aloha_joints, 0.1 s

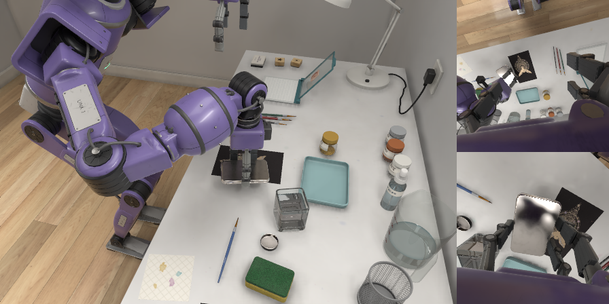R joints 82 70 -37 108 81 -101 35, 581 -222 73, 0 0 -100, -29 96 0, 81. L joints 152 53 -78 102 -59 97 -96, 486 -43 350, 0 0 -100, 0 100 0, 128. Torso joints 290. Camera 713 -870 746, -19 71 -68, 97 26 -1
[2.653, 0.926, -1.370, 1.772, -1.026, 1.693, -1.677, 1.00, 1.423, 1.228, -0.640, 1.883, 1.406, -1.768, 0.615, 0.63, 0.290]

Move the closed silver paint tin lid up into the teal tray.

[2.653, 0.926, -1.370, 1.773, -1.025, 1.693, -1.677, 1.00, 1.486, 1.167, -0.681, 1.797, 1.371, -1.781, 0.440, 0.47, 0.290]
